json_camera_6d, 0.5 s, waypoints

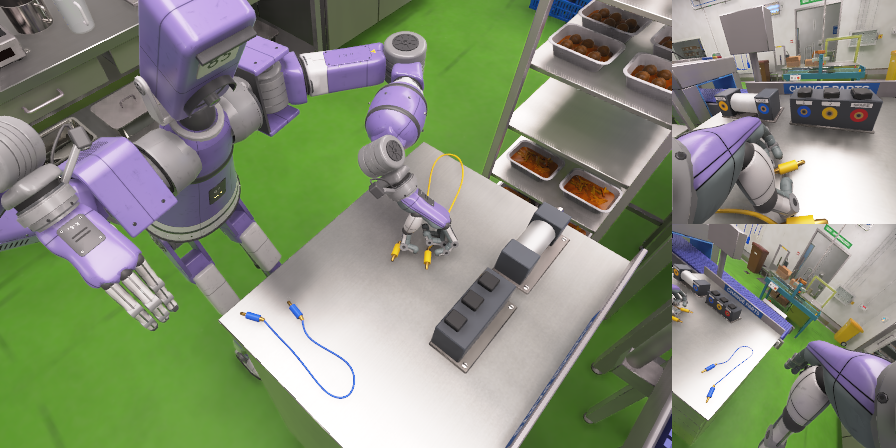R -265 80 613, 4 58 81, 79 48 -38, 96, tips 15 -12 123, 21 106 124, 4 106 125, -13 107 122. L 183 64 923, -2 90 45, -98 -10 17, 18, tips 17 -24 107, 17 -69 108, 6 -44 75, -10 -40 66. Base. Camera 1847, -3 -58 -81
{"right": {"position": [-0.265, 0.080, 0.613], "rotation": [0.615, -0.652, 0.443, 0.787, 0.484, -0.382], "gripper": 0.096, "thumb": [0.015, -0.012, 0.123], "index": [0.021, 0.106, 0.124], "middle": [0.004, 0.106, 0.125], "ring": [-0.013, 0.107, 0.122]}, "left": {"position": [0.183, 0.064, 0.923], "rotation": [-0.198, 0.434, -0.879, -0.980, -0.102, 0.170], "gripper": 0.018, "thumb": [0.017, -0.024, 0.107], "index": [0.017, -0.069, 0.108], "middle": [0.006, -0.044, 0.075], "ring": [-0.010, -0.040, 0.066]}, "base": [0.000, 0.000, 0.000]}

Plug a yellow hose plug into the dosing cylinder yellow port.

{"right": {"position": [-0.265, 0.081, 0.613], "rotation": [0.615, -0.652, 0.442, 0.787, 0.484, -0.382], "gripper": 0.096, "thumb": [0.015, -0.012, 0.123], "index": [0.021, 0.106, 0.124], "middle": [0.004, 0.106, 0.125], "ring": [-0.013, 0.107, 0.122]}, "left": {"position": [0.185, 0.070, 0.927], "rotation": [-0.182, 0.437, -0.881, -0.982, -0.126, 0.140], "gripper": 0.011, "thumb": [0.017, -0.029, 0.105], "index": [0.018, -0.061, 0.105], "middle": [0.006, -0.044, 0.073], "ring": [-0.010, -0.040, 0.064]}, "base": [0.000, 0.000, 0.000]}
